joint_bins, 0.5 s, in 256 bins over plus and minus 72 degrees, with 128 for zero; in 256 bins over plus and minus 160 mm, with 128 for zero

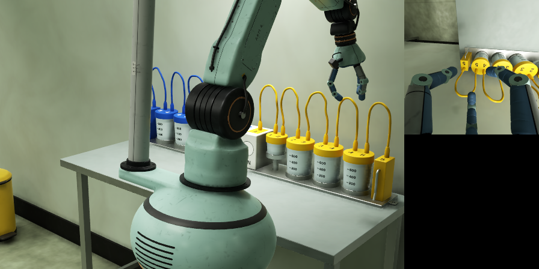R joints 1 19 92 -11 56 -58, 541 -50 346, 14 -16 -98, 47 88 -7, 62, tips 0 -39 147, 34 19 147, -34 20 146. Torso joints 315. Base. Camera -970 -802 676, 72 64 -27, 67 -75 0

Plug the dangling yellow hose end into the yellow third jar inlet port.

128 106 165 126 114 131 112 128 128 128 128 128 128 128 128 128 128 128 128 128
